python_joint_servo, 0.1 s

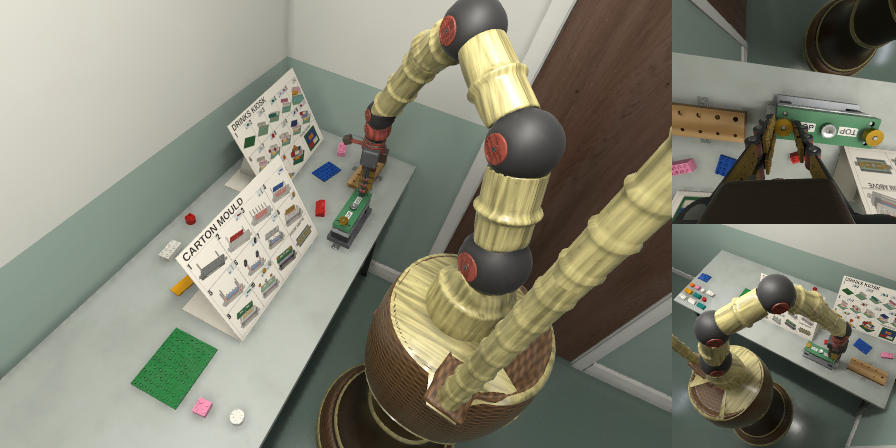R joints 36 19 39 92 0 31 125, 462 -314 114, 0 0 -100, -32 95 0, 27. Torso joints 299. Base. Camera 79 555 993, 31 -58 -75, -81 -57 11
arm.servo_j([0.632, 0.330, 0.674, 1.600, 0.004, 0.536, 2.176])
arm.gripper.move(0.027)
torso.move(0.299)
base.move(0.000, 0.000, 0.000)

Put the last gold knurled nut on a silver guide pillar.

arm.servo_j([0.633, 0.336, 0.673, 1.595, 0.006, 0.536, 2.653])
arm.gripper.move(0.037)
